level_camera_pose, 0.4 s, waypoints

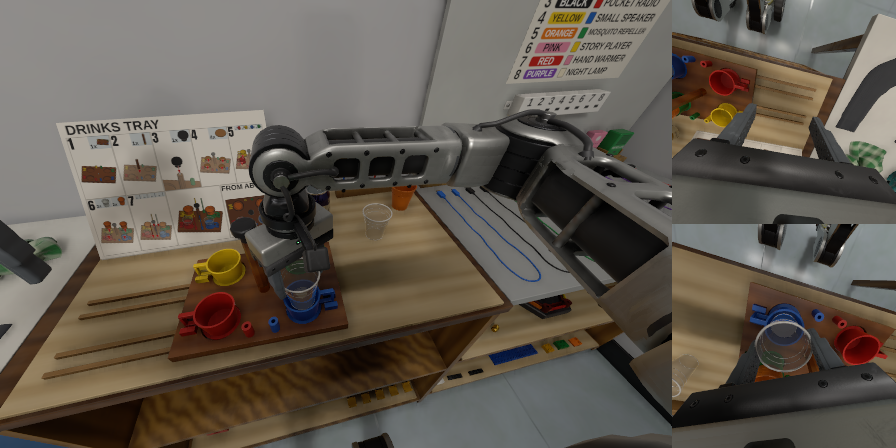R -61 329 240, 0 100 0, -75 0 -66, 63. L -359 202 148, 0 100 0, -98 0 -22, 75. Base. Head -13 41. Camera 445, 0 66 75, 100 0 0
R485582310500600500425500434063 L410551287500600500402500478075 B500500500 E500500

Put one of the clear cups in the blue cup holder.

R485589310499600500425500434062
